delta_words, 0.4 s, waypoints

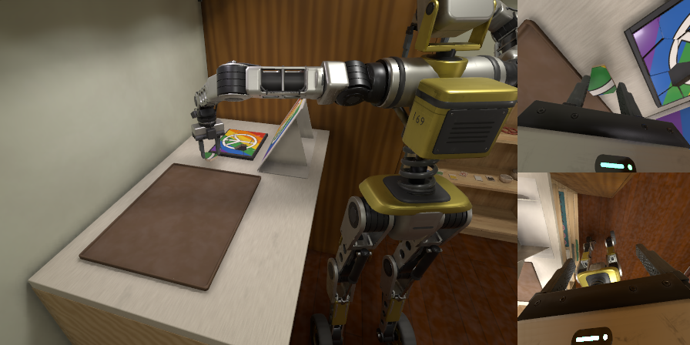R 558 183 1023, 0 100 0, 100 0 6, 110. L -187 526 950, 0 100 0, 88 0 47, 49. Base. Camera 1441, 0 54 84, 100 0 0

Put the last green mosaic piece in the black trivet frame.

R right 0 L right 74 up 1 away 71 cw 44 close 8 B500500500
